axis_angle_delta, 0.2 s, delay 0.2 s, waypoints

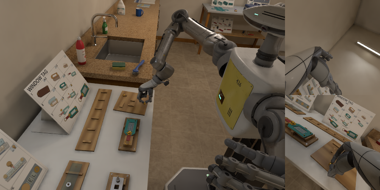R 454 -278 30, 0 17 -99, 100 5 1, 0, tips 18 41 123, 19 63 124, 7 47 71, -11 44 63. L 341 426 492, 80 -60 3, -55 -75 -37, 104, tips 9 10 133, 25 -112 135, 7 -113 135, -11 -113 131. Base. Camera 508 642 765, -3 -80 -59, -100 -1 6

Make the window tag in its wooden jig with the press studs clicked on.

right position: 0.1 0.0 1.9; rotation: 0.31 -0.23 0.92 0.9; thumb: 0.1 0.8 -0.3; index: 0.1 -0.8 -0.4; middle: 0.0 0.1 -0.3; ring: 0.0 0.0 -0.2
left position: 0.0 0.0 0.0
base: 0.0 0.0 0.0
